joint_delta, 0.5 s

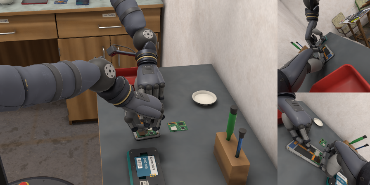R joints 29 44 -71 98 11 -43 55, 478 -161 901, 4 1 -100, 95 32 4, 0, tips 18 35 106, 20 55 108, 6 45 63, -10 43 56, -22 42 51. L joints 45 20 -93 61 -35 24 76, 466 -39 867, 5 -36 -93, -14 92 -36, 0, tips 32 -78 95, 29 -110 121, 5 -41 64, -10 -38 59, -22 -37 55. Torso joints 920. Base. Camera 509 -868 1489, -6 83 -56, 100 7 -1

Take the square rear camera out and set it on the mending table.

R414574522571431523546501t501507496i500494496m500500500r500500500l500500500 L508497485499494491511500t500500500i500510503m500500500r500500501l500500500 B500500500
